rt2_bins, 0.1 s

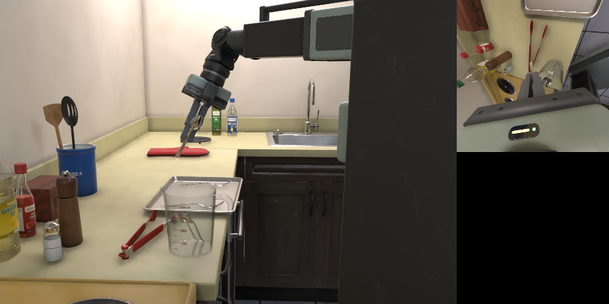R -41 703 250, -47 6 -88, 78 -45 -44, 5. Camera -654 -128 410, 66 73 -19, 74 -67 0

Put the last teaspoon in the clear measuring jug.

0 121 118 126 116 121 110 254
